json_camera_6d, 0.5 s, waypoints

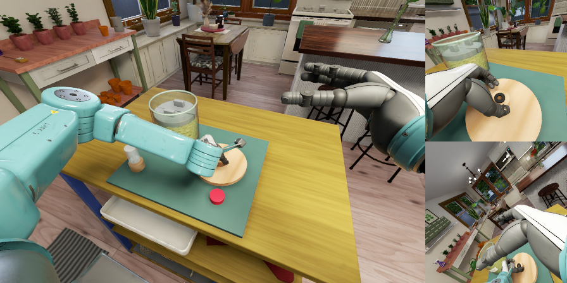R 133 -87 278, -83 -32 45, 55 -54 64, 96, tips 15 -12 123, 21 106 124, 4 106 125. L 26 44 632, 44 42 79, 50 62 -60, 56, tips 15 -12 125, 21 -82 125, 4 -85 125. Camera 530, 0 -74 -67
{"right": {"position": [0.133, -0.087, 0.278], "rotation": [-0.043, -0.780, -0.624, 0.550, -0.540, 0.637], "gripper": 0.096, "thumb": [0.015, -0.012, 0.123], "index": [0.021, 0.106, 0.124], "middle": [0.004, 0.106, 0.125]}, "left": {"position": [0.026, 0.044, 0.632], "rotation": [0.751, -0.657, -0.063, 0.495, 0.624, -0.604], "gripper": 0.056, "thumb": [0.015, -0.012, 0.125], "index": [0.021, -0.082, 0.125], "middle": [0.004, -0.085, 0.125]}}

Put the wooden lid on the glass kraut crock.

{"right": {"position": [0.133, -0.087, 0.278], "rotation": [-0.042, -0.780, -0.625, 0.550, -0.540, 0.637], "gripper": 0.096, "thumb": [0.015, -0.012, 0.123], "index": [0.021, 0.106, 0.124], "middle": [0.004, 0.106, 0.125]}, "left": {"position": [0.025, 0.056, 0.643], "rotation": [0.750, -0.658, -0.064, 0.496, 0.624, -0.604], "gripper": 0.055, "thumb": [0.015, -0.013, 0.124], "index": [0.021, -0.080, 0.125], "middle": [0.004, -0.080, 0.125]}}
